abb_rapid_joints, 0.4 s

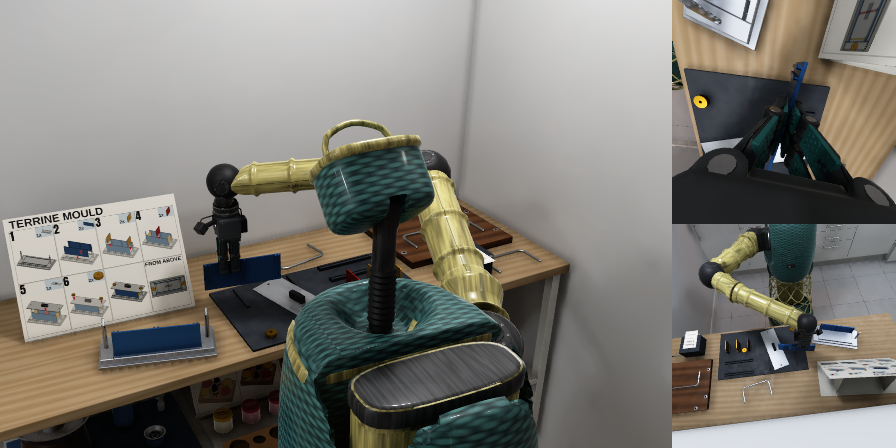R joints 109 21 75 87 108 83 -22, 797 37 132, 0 0 -100, 100 -9 0, 4. Torso joints 590. Base. Camera -885 509 1073, 82 -38 -43, -41 -91 1
MoveAbsJ [108.9,20.5,74.7,86.8,107.9,83.1,-22.3], vmax, fine, tool0;
g_MoveTo 3.8;
Set_torso [590.5];
Set_base [0.0,0.0,0.0];

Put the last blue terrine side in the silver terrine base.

MoveAbsJ [109.1,12.9,75.5,84.9,109.5,81.9,-14.4], vmax, fine, tool0;
g_MoveTo 0.0;
Set_base [0.2,0.0,0.0];
